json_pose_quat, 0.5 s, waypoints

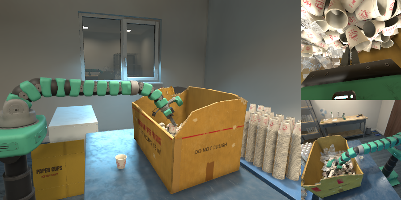R 922 35 159, 51 -13 -85, 21 98 -3, 6. Camera 378 -1087 544, 31 94 -17, 95 -31 1
{"arm": {"position": [0.922, 0.035, 0.159], "rotation": [0.272, 0.095, 0.956, -0.043], "gripper": 0.006}}

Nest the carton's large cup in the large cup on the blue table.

{"arm": {"position": [0.863, 0.020, 0.288], "rotation": [0.252, 0.062, 0.965, -0.016], "gripper": 0.007}}
